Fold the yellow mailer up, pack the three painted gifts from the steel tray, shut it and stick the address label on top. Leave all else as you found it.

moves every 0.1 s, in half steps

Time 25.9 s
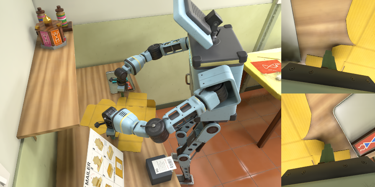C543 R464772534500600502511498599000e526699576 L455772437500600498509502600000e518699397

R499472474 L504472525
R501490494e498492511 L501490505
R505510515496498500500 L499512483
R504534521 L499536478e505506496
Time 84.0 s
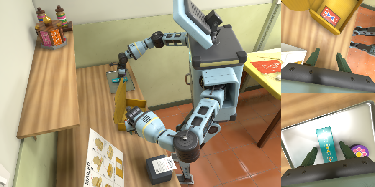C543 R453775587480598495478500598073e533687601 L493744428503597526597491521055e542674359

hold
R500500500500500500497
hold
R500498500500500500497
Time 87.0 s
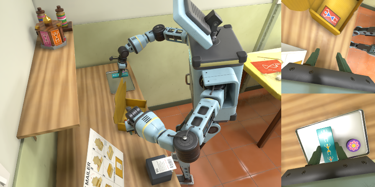C543 R454758583480598495479500598043e535677607 L493744428503597526597491521055e542674359

hold
hold
R531496472500502500500
R561490443500506500500e520474528
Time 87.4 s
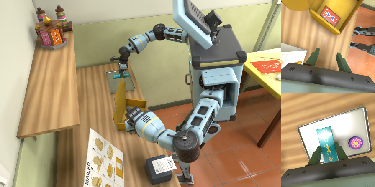C543 R459758579480598496480500598043e536676609 L492744428503597526597491521055e542674359

R574488434500508500500e520472526
R574488434500510500500e517480519
R572490433500510500500e511486513
R571490435498508499500e507490509
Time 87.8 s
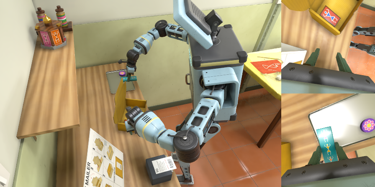C543 R474755565479598497487500599043e539671613 L493744428503597526597491521055e542674359

R572490433499508497500e502492504
R570488437501510498500e498494499
R571490435501508498500e494498494
R569490434500508500500e488500488
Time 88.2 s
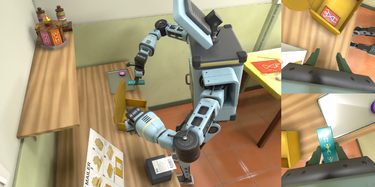C543 R489753551479598499493500600043e539670613 L493744428503597526597491521055e542674359

R560490431498508499500e480502479
R546494430498510499500e471506467
R525494426500510500500
R508498423501510498500
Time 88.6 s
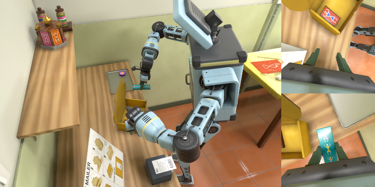C543 R498751535479598500500500600043e533671606 L493744428503597526597491521055e542674359

R489500419501512498500
R480502416500512500500
R474500415500510500500e457508419
R473502417500510500500e463506418
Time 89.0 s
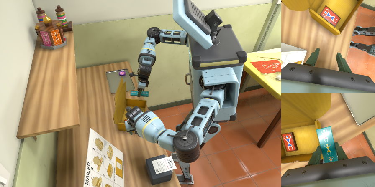C543 R494752519479598502508500600043e523674590 L492744428503597526597491521055e542674359

R472508421500512500500e471514420
R474520426499512502500e479522422
R473534435e486528429
R473546447e493532438
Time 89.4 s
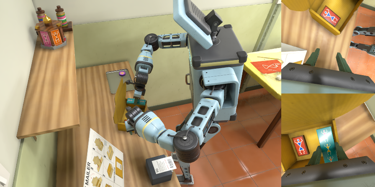C543 R488757501479598503515500599043e518678573 L492744428503597526597491521055e542674359

R481574470e501546454
R490592489e507554472
R492574502e507542483
R491544504
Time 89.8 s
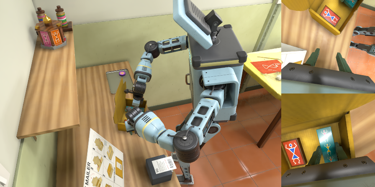C543 R485772499479598503515500599043e519688565 L493744428503597526597491521055e542674359

R492516502
R497508501500500500507
hold
hold
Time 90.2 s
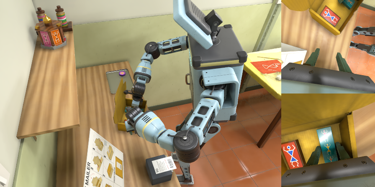C543 R484774499479598503515500599050e520689564 L493744428503597526597491521055e542674359

hold
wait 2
R500472500
R500444500
R499434502
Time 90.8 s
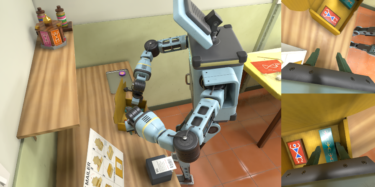C543 R484768499479598503515500599050e519686566 L492744428503597526597491521055e542674359

R502438504
R511442520e496460530
R521448540500500500505e503458550
R526462557499492502500e511468567
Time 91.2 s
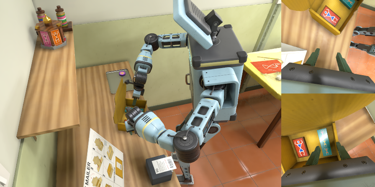C543 R487755505478598503514500599055e518678573 L492744428503597526597491521055e542674359

R529474568500486504500e519474578
R530488578501482505500
R533494582500482507500
R533498587500482507500
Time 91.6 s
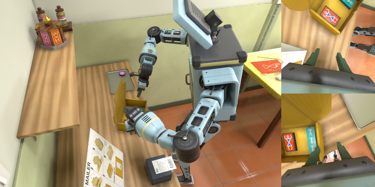C543 R494752522473596500501501600055e524674591 L492744428503597526597491521055e542674359

R531498586500482504500e549484587
R521498587500482504500e553482583
R509500587500482507538e559484577
R492504588500486504500e558486567
